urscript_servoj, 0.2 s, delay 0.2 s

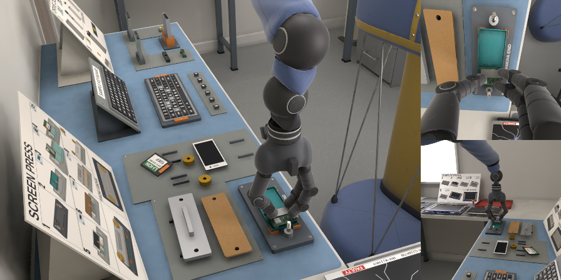R joints 99 -9 -112 72 -70 16 5, 778 264 49, 0 -1 -100, -97 24 0, 18, tips 0 -20 176, 15 23 178, -15 18 177. Torso joints 681. Camera 1212 802 703, -38 -73 -57, -86 50 -7
servoj([1.7313, -0.1526, -1.9617, 1.2582, -1.2256, 0.2712, 0.0941])
rq_move(224)
set_thumb([0.000, -0.020, 0.176])
set_index([0.015, 0.023, 0.178])
set_middle([-0.015, 0.018, 0.177])
set_torso([0.681])

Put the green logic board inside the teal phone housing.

servoj([1.7288, -0.1573, -1.9648, 1.2480, -1.2286, 0.2725, 0.0968])
rq_move(249)
set_thumb([0.000, -0.018, 0.175])
set_index([0.015, 0.019, 0.177])
